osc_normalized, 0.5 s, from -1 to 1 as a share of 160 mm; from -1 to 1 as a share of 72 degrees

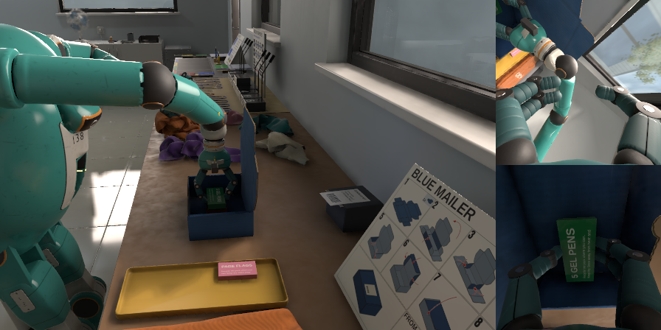R 478 43 42, 0 -1 -100, -100 1 0, 45, tips 0 -31 145, 12 31 147, -12 31 147. L 413 168 306, 68 -73 -8, 50 39 77, 46, tips 0 32 130, 12 -31 131, -12 -31 131. Base. Camera 427 -1025 576, 13 92 -38, 99 -14 0

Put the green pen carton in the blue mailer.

[0.001, 0.003, -0.051, 0.000, 0.000, 0.000, 0.52, 0.000, 0.000, 0.000, 0.000, 0.000, 0.000, 0.000, 0.000, 0.000, 0.000, 0.000, 0.000, 0.000, 0.000, 0.000, 0.27, 0.000, 0.000, 0.000, 0.000, 0.000, 0.000, 0.000, 0.000, 0.000, 0.000, 0.000, 0.000]
